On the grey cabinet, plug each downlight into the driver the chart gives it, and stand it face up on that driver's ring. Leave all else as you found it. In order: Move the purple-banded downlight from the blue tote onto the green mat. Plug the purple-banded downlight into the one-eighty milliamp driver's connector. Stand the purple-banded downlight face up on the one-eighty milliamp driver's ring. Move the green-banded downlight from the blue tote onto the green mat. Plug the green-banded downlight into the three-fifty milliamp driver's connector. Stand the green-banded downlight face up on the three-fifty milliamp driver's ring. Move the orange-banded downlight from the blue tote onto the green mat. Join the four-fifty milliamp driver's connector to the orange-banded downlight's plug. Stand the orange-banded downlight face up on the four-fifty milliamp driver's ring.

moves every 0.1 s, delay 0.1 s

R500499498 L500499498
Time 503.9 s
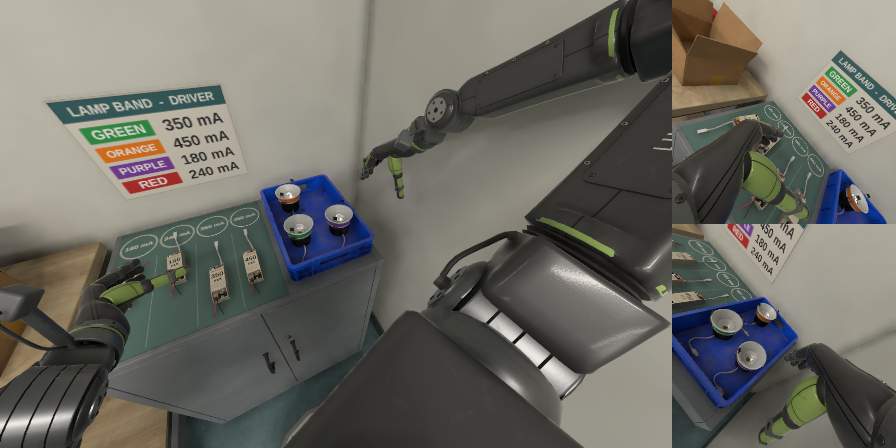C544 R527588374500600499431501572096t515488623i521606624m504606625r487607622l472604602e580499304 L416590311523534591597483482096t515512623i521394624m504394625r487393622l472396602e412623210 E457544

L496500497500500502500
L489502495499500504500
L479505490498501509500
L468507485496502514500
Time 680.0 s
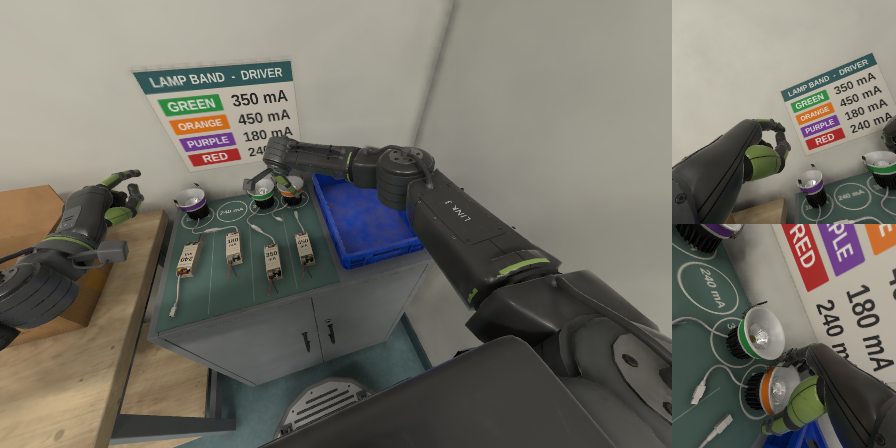C548 R459623398526594522436500577095t515492624i521600626m504605626r487602621l473599605e529564332 L398584336502565576533572438000t533422595i529390622m505460564r490462559l478463554e370573216 E480548

Rt500499500
hold
R502496499
R502492499
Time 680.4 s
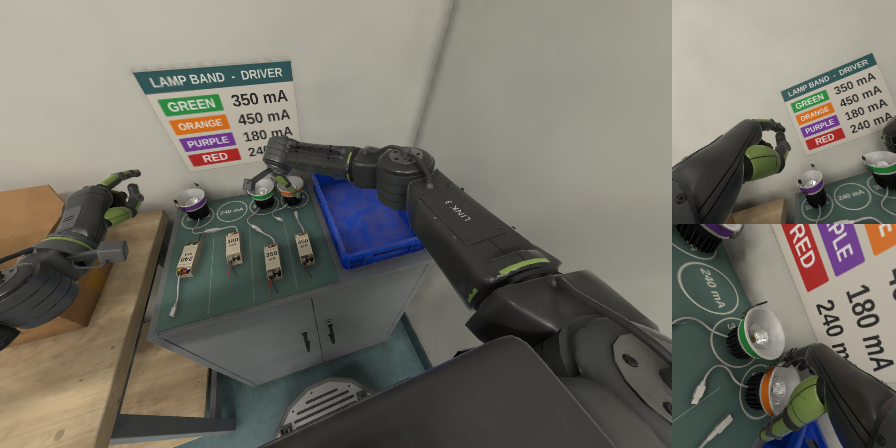C548 R459623398526594522436500577096t515490624i521602625m504603626r487604621l473599605e529564333 L398584336502565576533572439000t533422595i529390622m505460564r490462559l478463554e370573216 E480548

R501486499
R501481498
R500474497
R499469496
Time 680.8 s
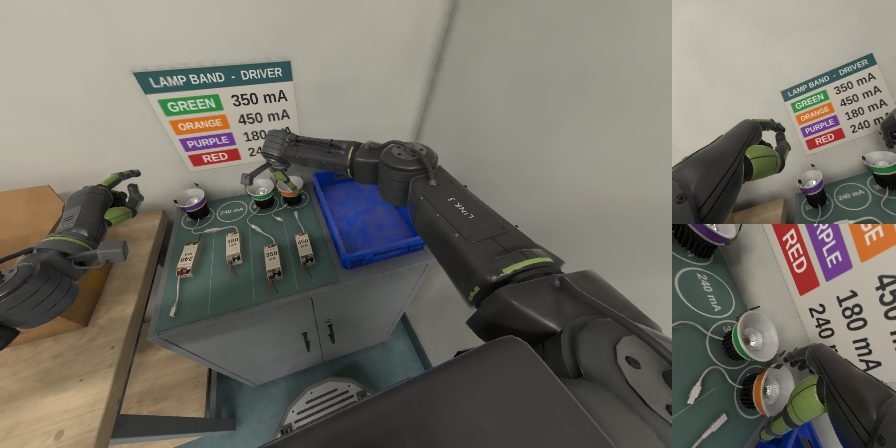C548 R458615397526594522436500577096t515490624i521602625m504603626r487604621l473599605e530560333 L398584336502565576533572439000t533422595i529390622m505460564r490462559l478463554e370573216 E480548

R498468496
R498471496e495483499
R498478496
R499485497
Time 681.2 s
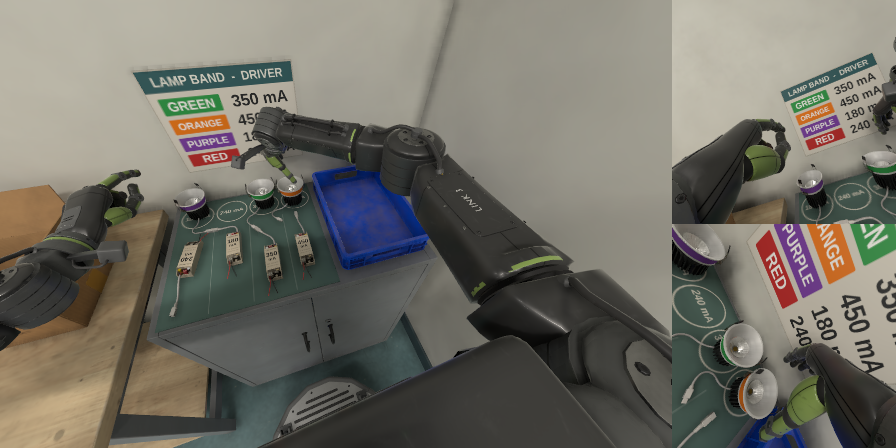C548 R457604396526594522436500577096t515490624i521602625m504603626r487604621l473599605e529553333 L398584336502565576533572439000t533422595i529390622m505460564r490462559l478463554e370573216 E480548

R501493498
hold
hold
hold
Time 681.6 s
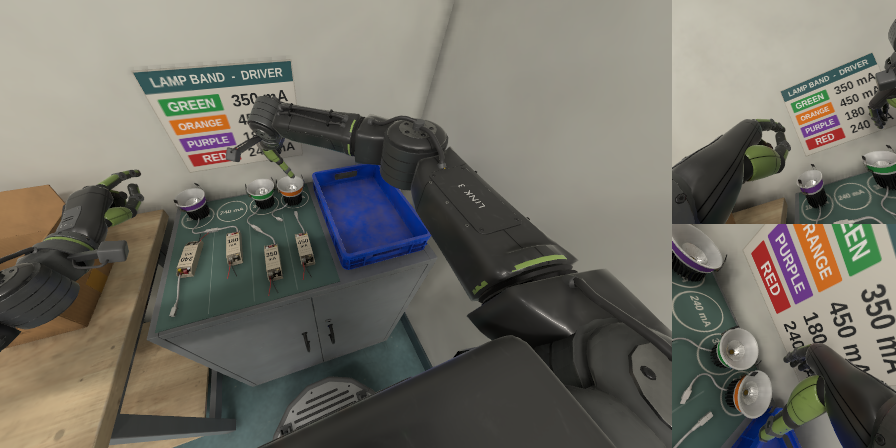C548 R457602396526594522436500577096t515490624i521602625m504603626r487604621l473599605e529553333 L398584336502565576533572438000t533422595i529390622m505460564r490462559l478463554e370573216 E480548

R501499499
hold
Lt502499500i500498499m500500501
Lt510494497i500488494m500503515r500501505l500500501
Lt518487494i499481489m499480551r499496535l500501517
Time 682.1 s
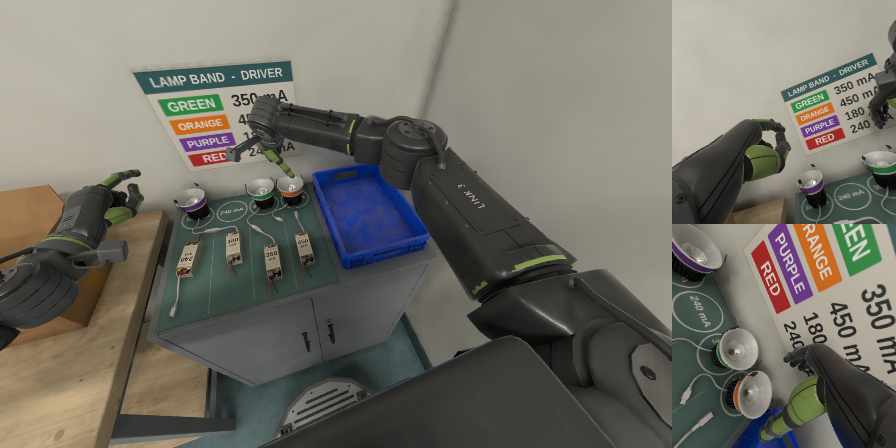C548 R457602396526594522436500577096t515490624i521602625m504603626r487604621l473599605e529553333 L398584336502565576533572439000t534422595i529389621m505460565r490462559l478463554e370573216 E480548

Lt520482487i498473481m499425558r496455561l493481544
Lt514480481m499392525r493399537l482436543
Lt506486483m500412492r494403507l481417514
Lt501492489i500495494l488439491
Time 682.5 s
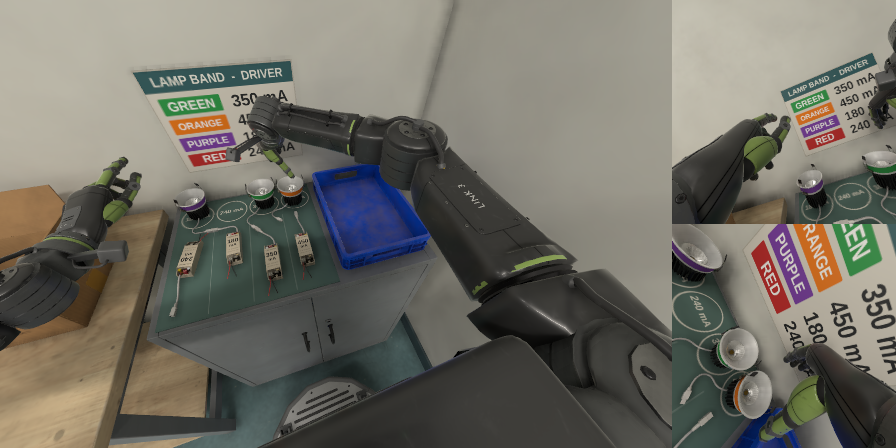C548 R457602396526594522436500577096t515490624i521602625m504603626r487604621l473599605e529553333 L398584336502565576533572438018t558401580i527361602m504375622r485394621l466425606e370573216 E480548

Lt500498497i498500500m500491494l499481491
Lt501508506i493521517m499521512r500506504l501497498
Lt496522513i490555529m499569513r502546516l503520510
Lt486536514i493580522m501595479r505587496l509555506
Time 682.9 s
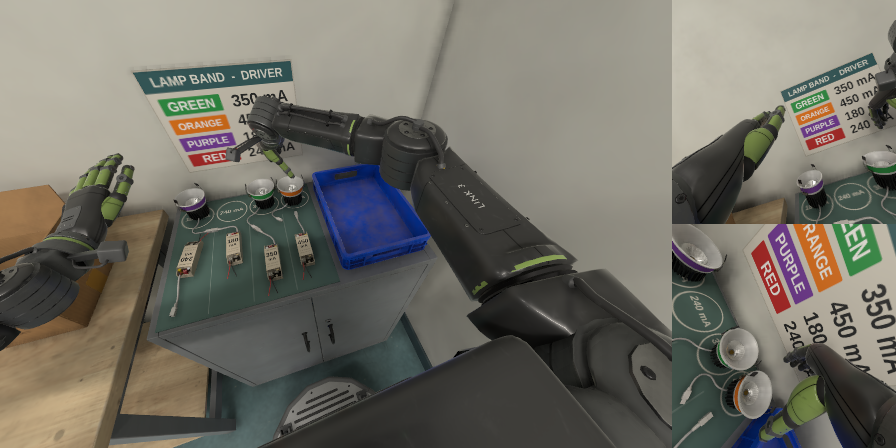C548 R457602396526594522436500577096t515490624i521602625m504603626r487604621l473599605e529553333 L398584336502565576533572439016t557400578i522370611m504367618r483367608l461386593e370573216 E480548

Lt473544504i497571507m503575454r506584458l515573477
Lt473536496i501541497m502533455r505549451l513552459
Lt481524494i501515497l509520463
Lt489512495i500504499m500501493l504502487
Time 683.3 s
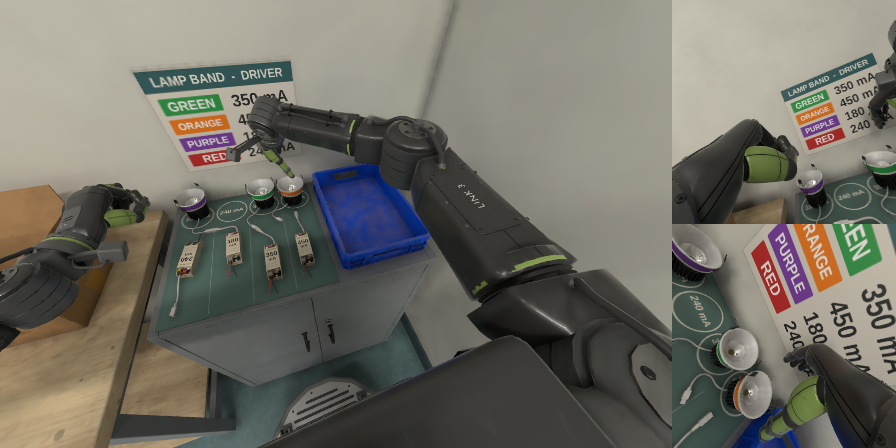C548 R457602396526594522436500577096t515490624i521602625m504603626r487604621l473599605e529553333 L398584336502565576533572439000t530447585i517449625m506456578r490460574l476461569e370573216 E480548

Lt496504498i500505499r500500494l501500495
Ri499501500m500499500 Lt498502499i500502499l500500497
Ri498501500m500483498r500491501l499502499 Lt498501499i500501500
Rt500499499i496502499m500456485r500468496l501482505 Lt498501499
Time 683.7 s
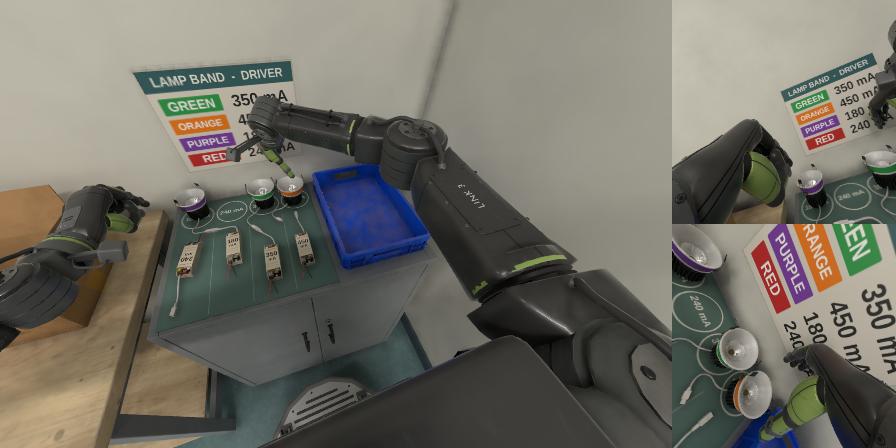C548 R457602396526594522436500577096t515490624i521603625m504602626r487604621l473599605e529553333 L398584336502565576533572438000t523455581i517452624m506457575r490460567l478461560e370573216 E480548

Rt500498499i495502499m501446461r502441472l505451495 Li500501500
Rt500497499i496502499m502461454r503448448l507442468 Li500501500
Rm502484466r502471454l504462450
Rt500499500r501494476l501490463
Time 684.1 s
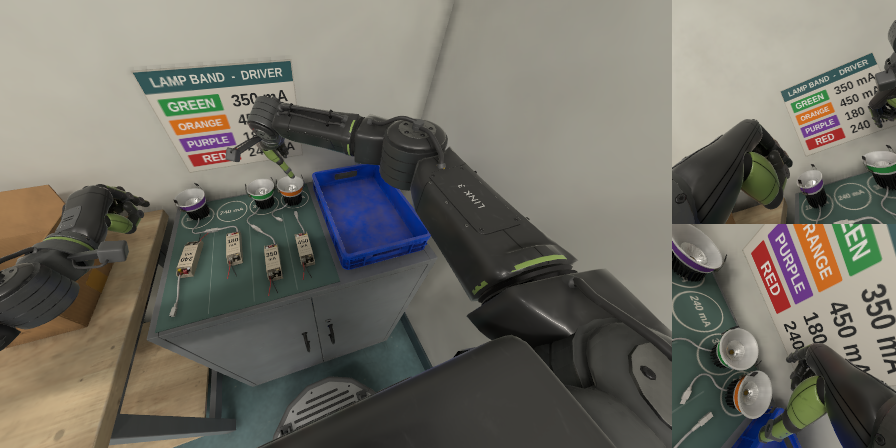C548 R457602396526594522436500577072t515488623i516606624m506544579r490540575l479537577e529553333 L398584336502565576533572439000t521456580i517453624m506457575r490460566l478461560e370573216 E480548

Rm500499495l500501483
Rr501500498l501500496
Rt500511502i500490502r500501496l500500497
R502499498500502501500t500512502i500483500r500501496 L504500501500501500500
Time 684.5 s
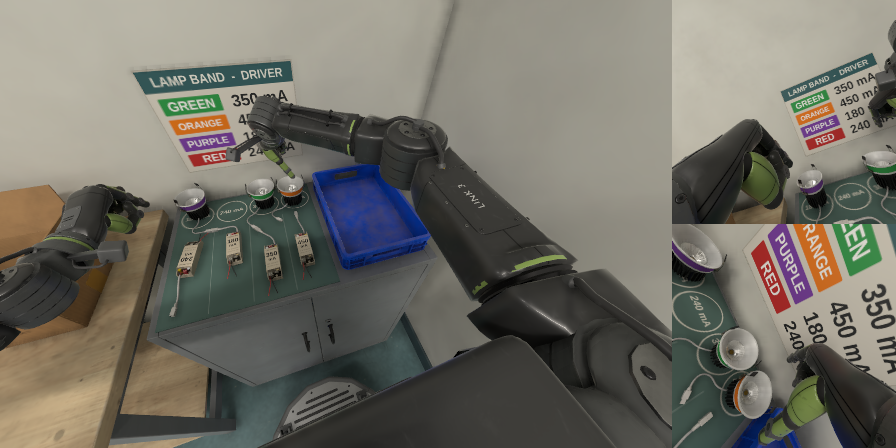C548 R457602396526594522436500577072t515488623i515605624m506543574r490539569l479538561e529553333 L398584336502565576533572439000t521456580i517453624m506457575r490460566l478461560e370573216 E480548

R503499498501505502500t500513501i500484497 L507501502499503500500
R504500497502508504500t500509497i500488490 L510503504499505500500
R505500496502511506500t500509492i501488484 L513504507499506499500
R505501495502513507500t500511485i501489487 L516506509499508499500
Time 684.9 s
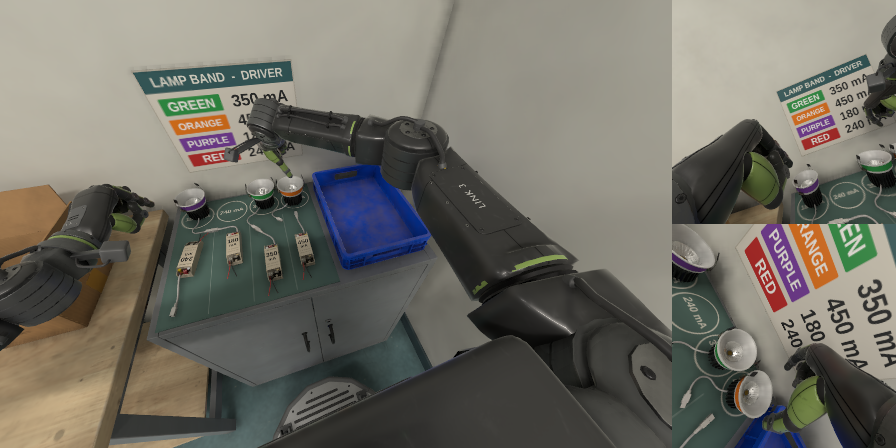C548 R457602395524595521443496582044t515504624i515584618m506543574r490540566l478539560e531553333 L401585338506566575530571436000t521456580i517453624m506457575r490460566l478461560e370574219 E480548

R505501495502515508500t501510485i501490493 L518506510498510499500
R505502494503517509500t501511489i501491498 L519507510498510499500e501500514
R505501494503517509500t501512495i500494499 L519507511498510499500
R505502494503516508500t501510498i501494499 L519507511498510499500
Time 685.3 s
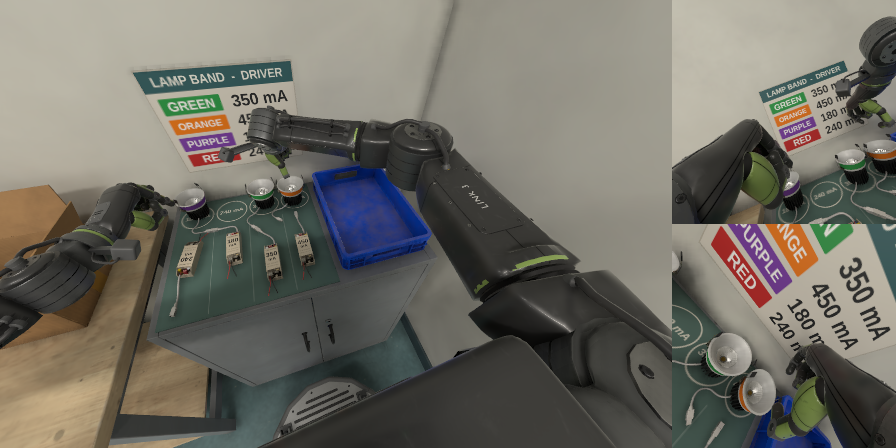C548 R459603393516597520465487593024t516518607i517570608m506543574r490540566l478539560e532554334 L409589342517567572522569430000t521456580i517453624m506457575r490460566l478461560e370575224 E480548

R504502494503516508500t501507500i500499500 L518507510498510499500
R504502493502517509500t499498499i500498499m500500499r500500499l501501499 L519508510498510499500
R505501493502517509500t500498500i500499500m500501500r500500499l501500500e496502499 L519507511499510499500
R505501494503516509500t500501500r500500501e495501500 L519507511499510499500
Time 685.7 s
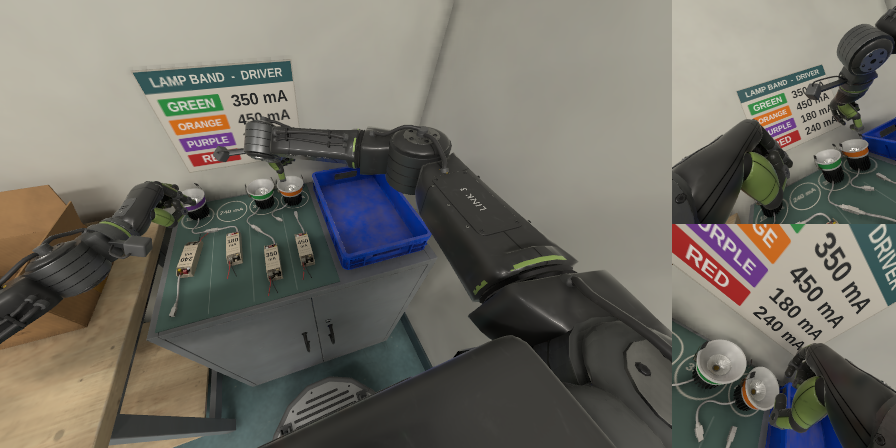C548 R460604391509598520491481598016t517524606i517567607m506543574r490540566l479539559e532556334 L417593347529569566512566426000t521456580i517453624m506457575r490460566l478461560e371575231 E480548

R505501494503516508500m500500501r500500501 L519507511498510499500
R505502494502517508500t500502500 L519507511498510499500
R505502493502517509500t500503499i500495499m500500499r500500498l500501499 L519508511498510499500
R505502494503517509500t500502500i500499500m501500500r500500499 L519508511498510499500
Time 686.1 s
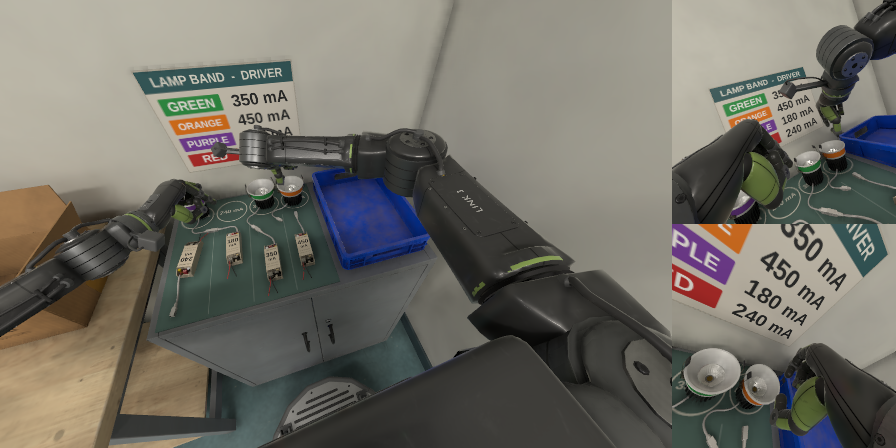C548 R461606389502597522519478596014t517526606i517567607m506543574r490540567l479539560e530558333 L425597353540570559501564423000t521456580i517453624m506457575r490460566l478461560e372573239 E480548

R505501494503516508500t500503499i500497499m500500499l500500499 L519507511498510499500
R505502493503516508500t501500500i500502500m500500501r500500501l500500501 L519507511498510499500
R505502493503516509500 L518507511498510499500
R505502493502517509500t500499501i500502501 L517509511498509499500
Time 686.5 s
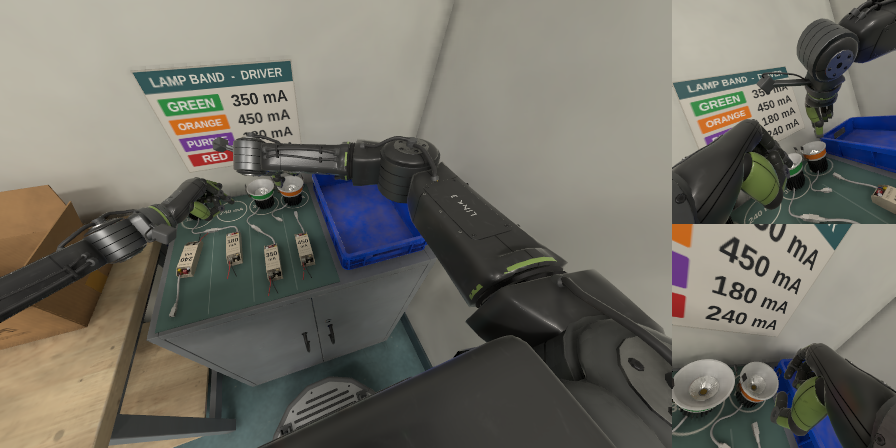C548 R462607386495596527544478587011t517529606i518565607m506543574r490540566l479539559e528561332 L433601358550571550490562422000t521456580i517453624m506457575r490460566l478461560e375567249 E480548

R505502494502517508500e489503497 L516512511499507499500
R504502494503517508500 L515517512499505500500
R504501493503516508500 L514521512499504500500
R505502493502516509500 L512523513
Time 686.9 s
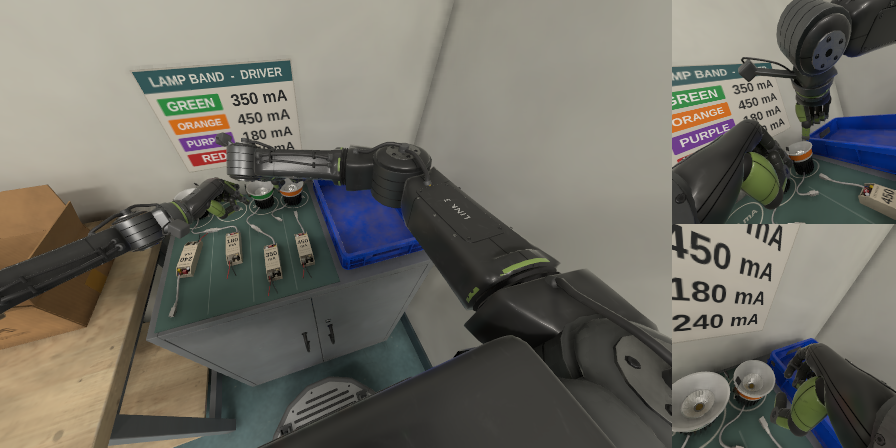C548 R464608384491594533567482572012t517528607i518566608m506544574r490540566l479539560e525563331 L439607363555572543483560422000t521456580i517453624m506457575r490460566l478461560e380568259 E480548

R505503494503516509500 L510526513
R504506494503516508500 L510527513
R503510495502515507500 L510526513
R503516496502513506500 L509524512
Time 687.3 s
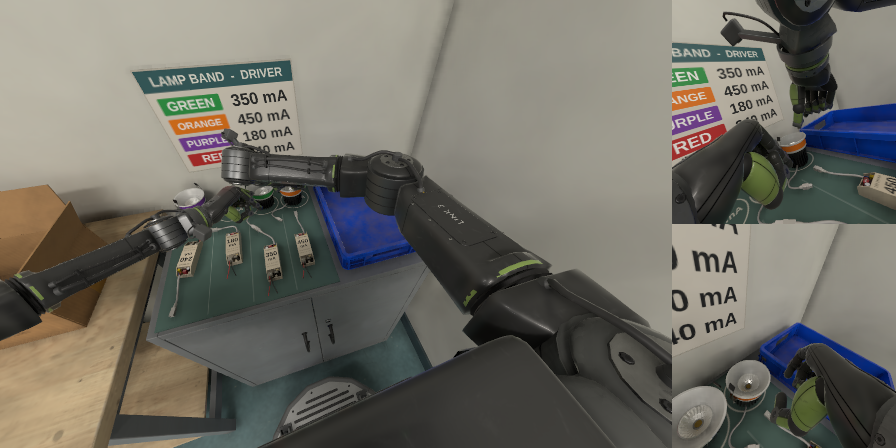C548 R465611382488591539586490550012t517528607i518566608m506544574r490540566l479539560e522567330 L444620370556572542482560422000t521456580i517453624m506457575r490460566l478461560e386577265 E480548

R503522497502511505500 L508521510
R502528498502509505500 L506517508
R501531498501508505500 L505513507
R502531498501507504500e491514492 L504509504
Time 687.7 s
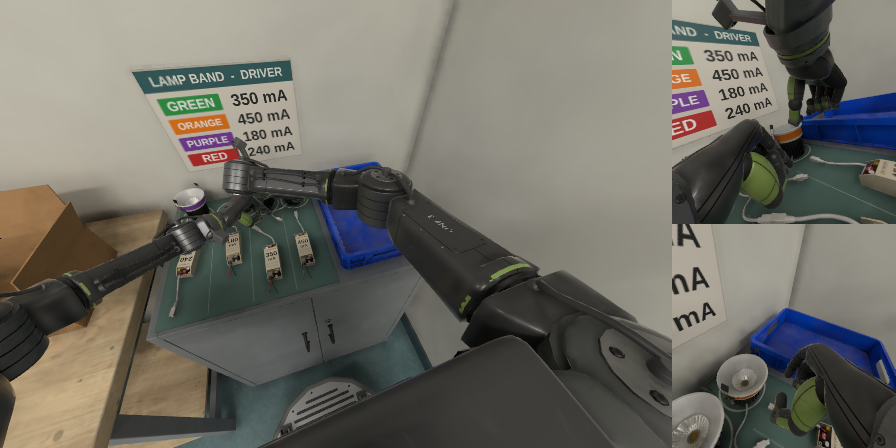C548 R465621381487589543592495538012t517528607i518566608m506544574r490540566l479539560e519575327 L446628373556572542482560422000t521456580i517453624m506457575r490460566l478461560e392582269 E480548

R502529499501505503500 L504505502
R501524499501504502500 L503503501
R502519499501503502500
R501514499
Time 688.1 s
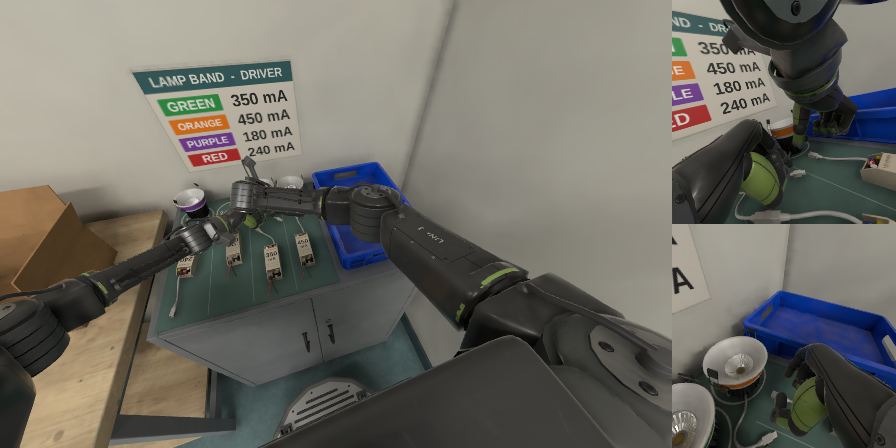C548 R465633381487588545595498531012t517528607i518566608m506544574r490540566l479539560e517580324 L447631375556572542482560422000t521456580i517453624m506457575r490460566l478461560e394584270 E480548

R501509499
R501504499
hold
R502499499
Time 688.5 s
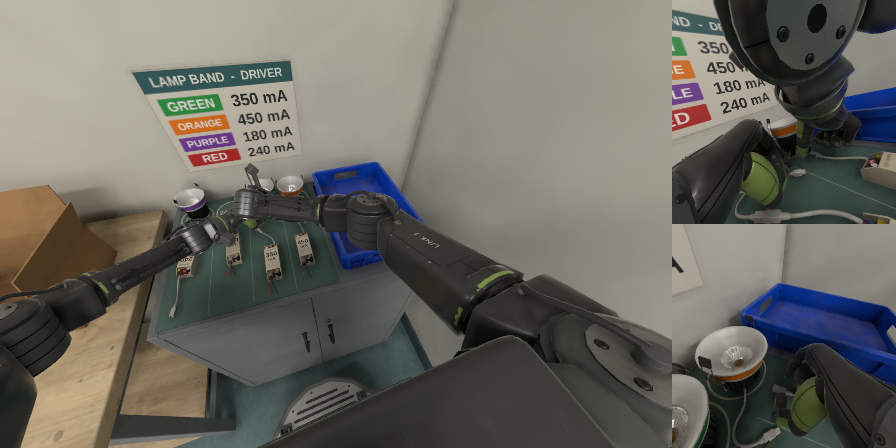C548 R465637381487588545595499530012t517528607i518566608m506544574r490540566l479539560e516582323 L447631375556572542482560422000t521456580i517453624m506457575r490460566l478461560e394584270 E480548

hold
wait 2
R502500500 L503500500
R502503501 L505502501
R502505501499500500500 L507505501
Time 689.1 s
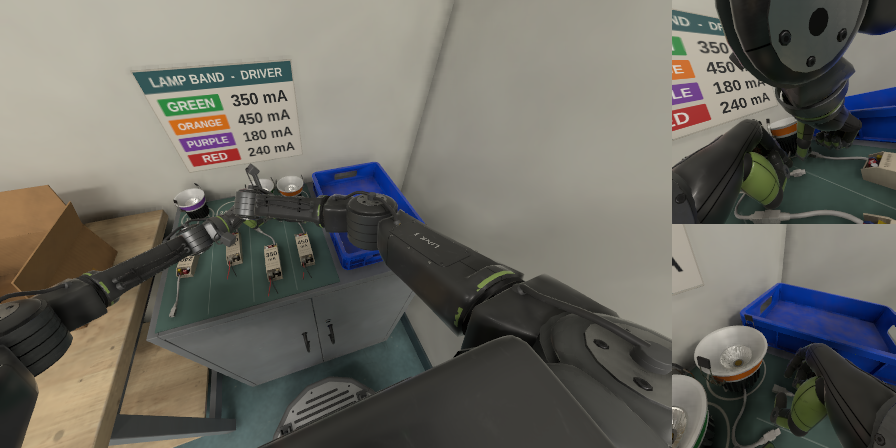C548 R465638382487588545595499530012t517528607i518566608m506544574r490540566l479539560e516582323 L447631375556572542482560422000t521456580i517453624m506457575r490460566l478461560e395585270 E480548

R502506501 L507506501
R502505500 L505505501
R502504499 L503504500
R501503499 L502504499
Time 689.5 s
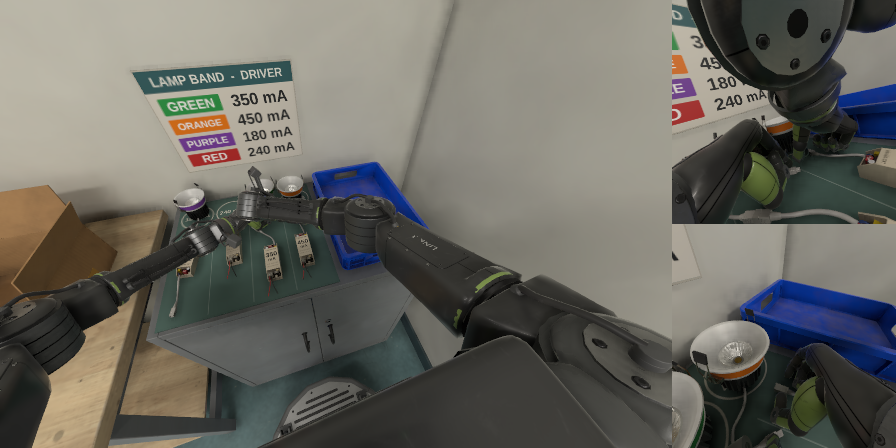C548 R466641382487589545595499530012t517528607i518566608m506544574r490540566l479539560e515583322 L449635376556572542482560422000t521456580i517453624m506457575r490460566l478461560e397587271 E480548

R501502499 L501504499
L501503499
L501502499
R501499499
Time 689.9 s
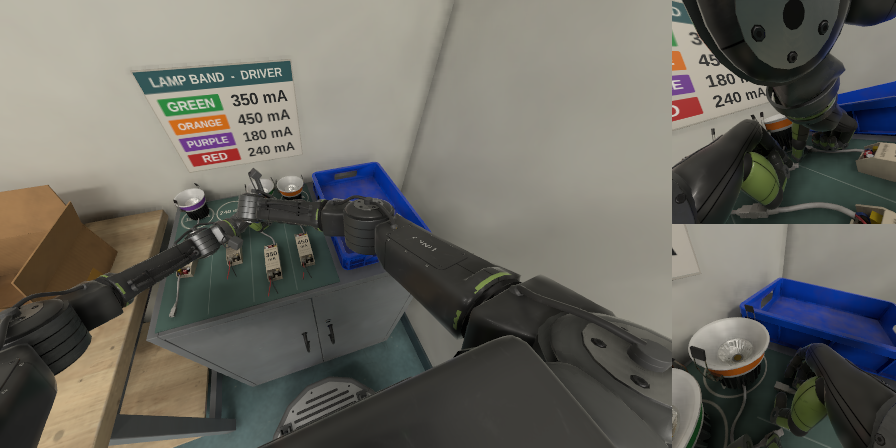C548 R466641382487589545595499530012t517528607i518566608m506544574r490540566l479539560e515583322 L449636376556571542482560422000t521456580i517453624m506457575r490460566l478461560e397588272 E480548

L501501499i500499500
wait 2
Li499497501
hold
L501504499
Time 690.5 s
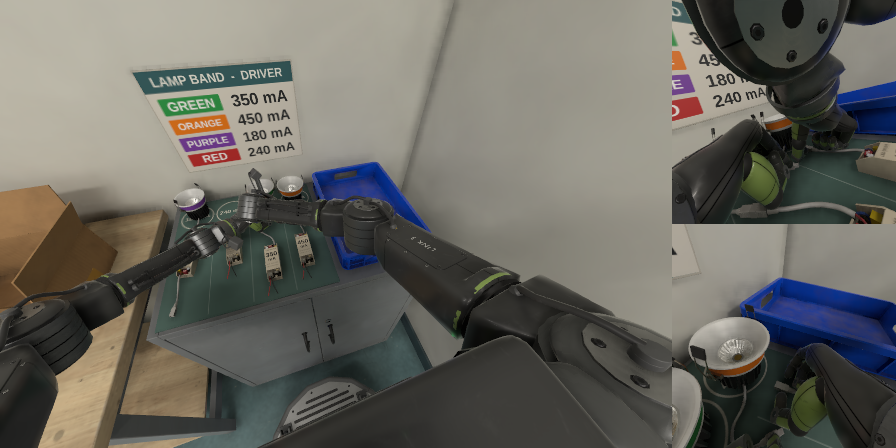C548 R465641383487589545595499530012t517528607i518566608m506544574r490540566l479539560e515583322 L449636376556571542483560422000t521456580i517453624m506457575r490460566l478461560e397588272 E480548

L501507499
L501509499
L501511499
L501512500
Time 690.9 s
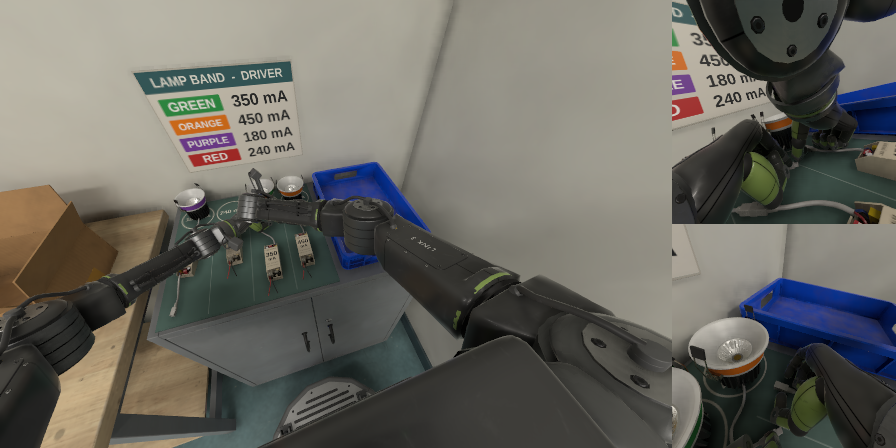C548 R465641383487588545595499530012t517528607i518566608m506544574r490540566l479539560e514583323 L449636377556570543483561423000t521456580i517451625m506457575r490460566l478461560e398589273 E480548

L501513500
Li500501500
hold
L502513501i500502499
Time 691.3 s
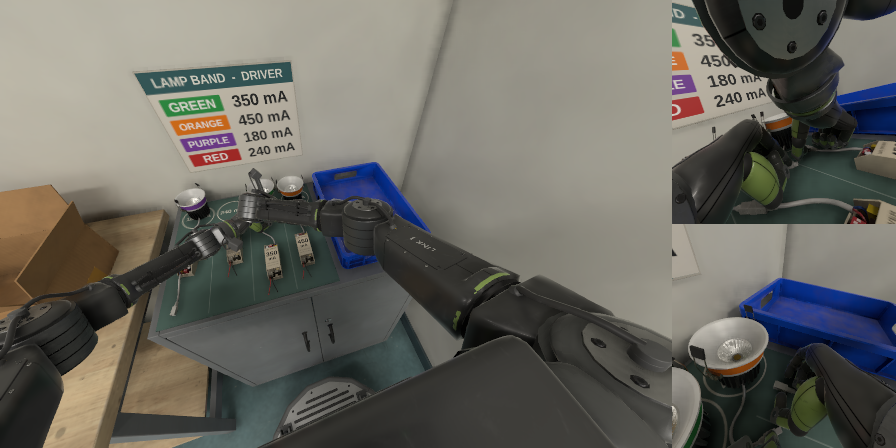C548 R465641383487589545595499530012t517528607i518566608m506544574r490540566l479539560e514584323 L449636377557570543483561423000t521456580i517450625m506457575r490460566l478461560e398589273 E480548

hold
L502514500i500502499
L502515500i500503499
R502501501
R501502501
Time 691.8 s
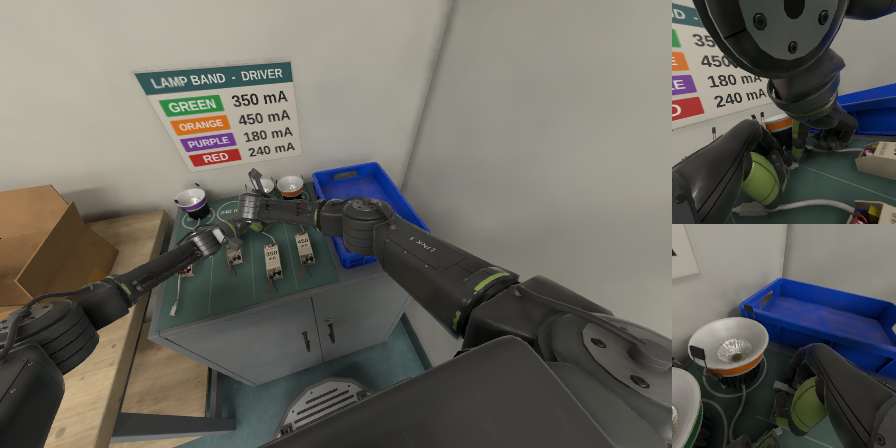C548 R465641384487588545595499530012t517528607i518566608m506544574r490540566l479539560e514584323 L449636378557570544483562423000t521456580i517451625m506457575r490460566l478461560e399589273 E480548

R501502501 Li500501500
R501502500
Li500503499
R501499501 Li500504499
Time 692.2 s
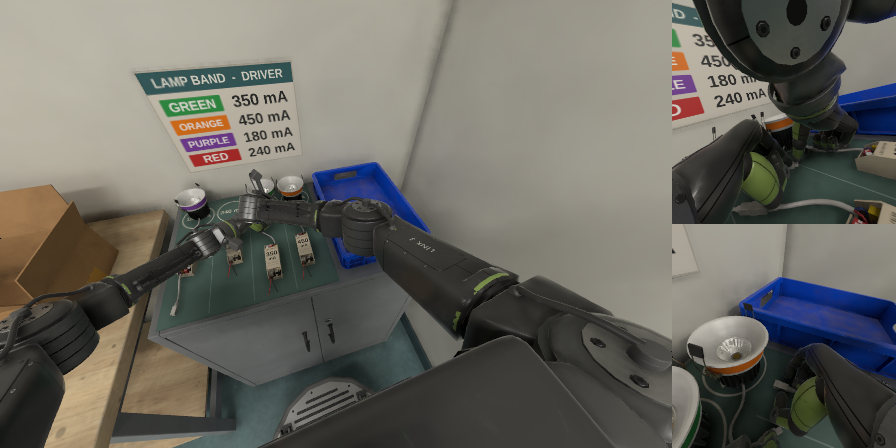C548 R465642384487588545595499530012t518528606i518566608m506544574r490540566l479539560e514584323 L449636378557570543483562423000t521456580i517451625m506457575r490460566l478461560e399589274 E480548

L502513500
R501499501
hold
hold
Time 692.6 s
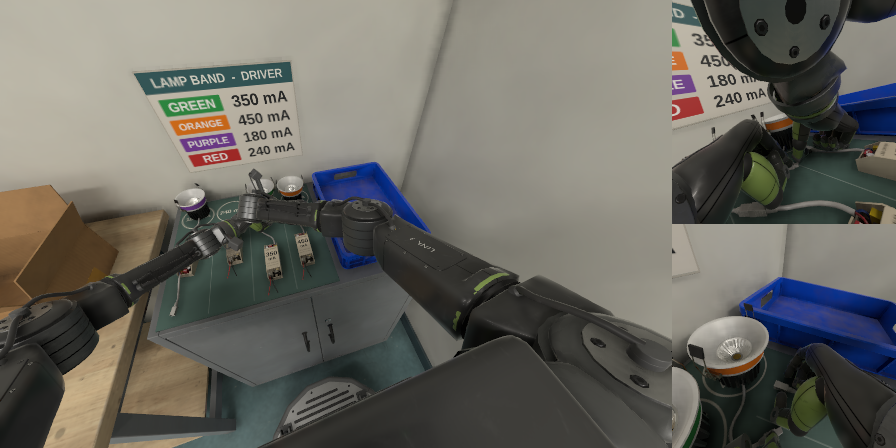C548 R465642383487589545595499530012t517528607i518566608m506544574r490540566l479539560e514584323 L449636377557570543483561423000t521456580i517452624m506457575r490460566l478461560e399589273 E480548

hold
R501498500t500505500i500495500 Li500502499
R501499500
Ri500495500 L501514499i500501500
Ri501495500
Ri501495500 L501515499
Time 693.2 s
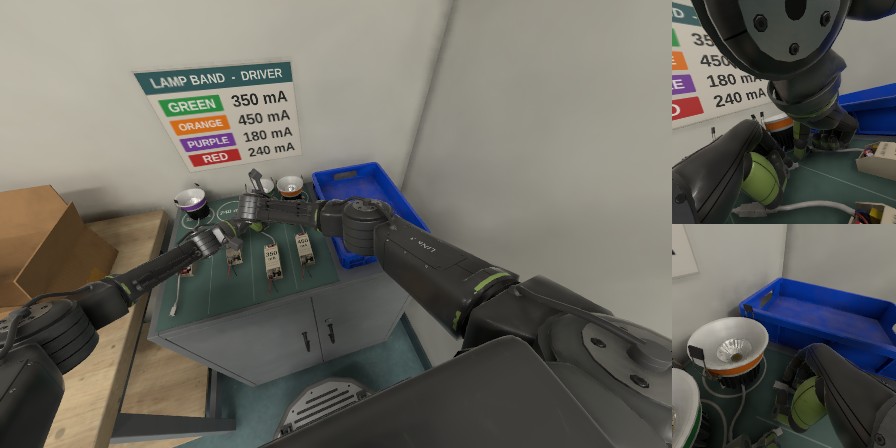C548 R465642383487589545595499530005t517533607i518562608m506544574r490540566l479539560e514584323 L449636377557570543483561423000t521456580i517452624m506457575r490460566l478461560e398589273 E480548

Rt500501500i501495500
Rt500503500i500495500 Li500502499
Rt500503500i500495500 Li500503499
Rt500499499i500499499 Li500502499
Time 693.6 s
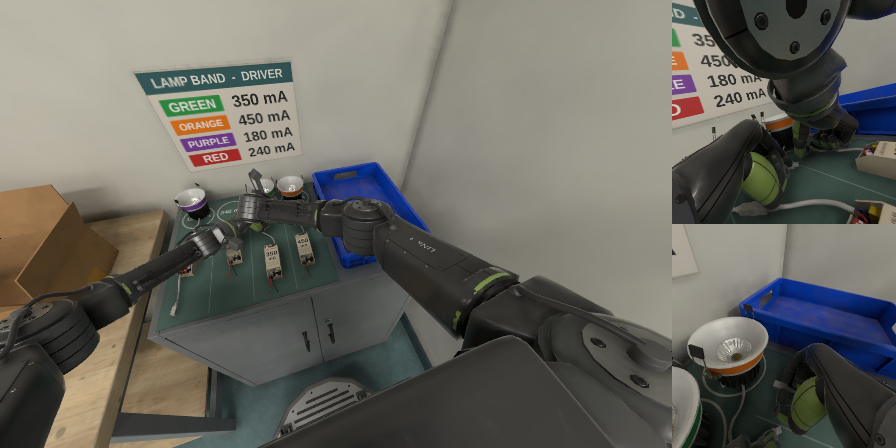C548 R465642383487588545595499530000t517534607i518556609m506543574r490540566l479539560e514584323 L449636378557570543483562423000t521456580i517452625m506457575r490460566l478461560e399589274 E480548

Rt501506496i502493495m500500498r500500498l500500498 L501516499i500502499
Rt502513492i503487491m500500497r500500497
Rt502518490i503484489m500500497l501500497 Li500501500
Rm500500497r500500497
